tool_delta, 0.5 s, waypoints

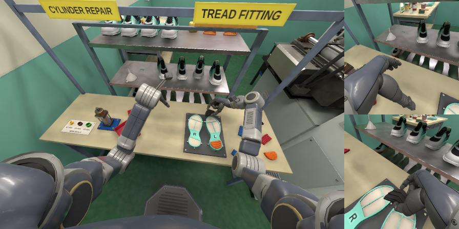R 240 559 462, -49 86 -14, -28 -1 96, 23, tips 15 20 124, 15 73 126, 6 43 73, -10 40 65, -21 39 58. L -62 432 442, 38 87 32, 63 1 -77, 96, tips 15 12 123, 21 -106 124, 4 -106 125, -13 -107 122, -28 -104 102. Base. Camera 1506, 0 79 62, 100 0 0

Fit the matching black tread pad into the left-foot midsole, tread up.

R487507513501500500498t500501500i500499500m500500501r500500500l500500501 L497496501500500500500 B495491490
